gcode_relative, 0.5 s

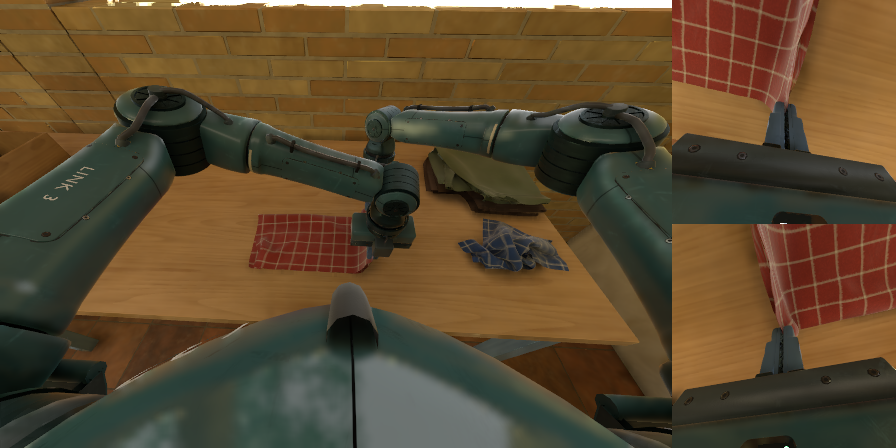R 532 -65 72, -12 3 -99, 0 100 3, 2. L 381 -64 74, 13 3 -99, 0 -100 -3, 2. Base. Head 3 50. Camera 106 4 496, 64 3 -77, 5 -100 0

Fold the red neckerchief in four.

T1 G91 G1 X0.9 Y36.4 Z32.7 A-0.4 B0.1 C0.0 S0.0
T2 G91 G1 X0.3 Y35.9 Z32.3 A-0.5 B0.4 C0.0 S0.0
